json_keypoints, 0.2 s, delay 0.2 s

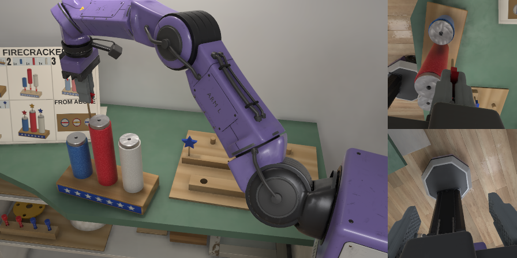R 325 -108 362, 0 0 -100, 0 -100 0, 94. L 305 766 293, 0 -1 -100, 100 8 0, 7. Base. Camera -399 226 894, 73 26 -64, 36 -93 3
{"right": {"points": [325.1, -108.5, 482.4, 324.9, -51.3, 362.5, 324.9, -165.3, 362.3]}, "left": {"points": [304.4, 766.7, 413.2, 318.5, 767.0, 293.2, 291.2, 764.9, 293.1]}, "base": [0.0, 0.0, 0.000]}

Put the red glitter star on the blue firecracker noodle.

{"right": {"points": [325.2, -108.3, 482.4, 325.1, -51.3, 362.4, 325.0, -165.3, 362.4]}, "left": {"points": [272.0, 797.6, 382.7, 281.6, 798.1, 262.7, 261.7, 796.8, 262.7]}, "base": [-0.1, 0.0, 0.000]}
